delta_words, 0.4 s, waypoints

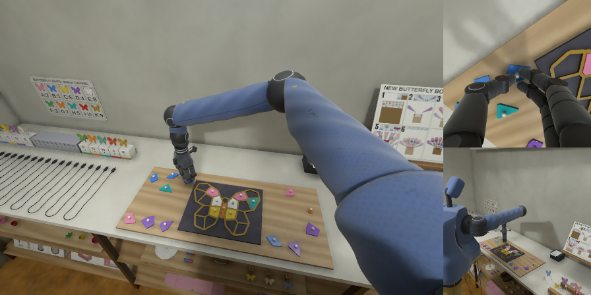R -181 756 702, 0 100 1, 69 1 -72, 3, tips 0 -14 177, 15 12 178, -15 10 178. Head -17 38. Camera 796, 0 62 78, 100 0 0

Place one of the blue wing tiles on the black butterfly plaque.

R right 1 up 1 near 1 close 3t500505498i500495498m500496498
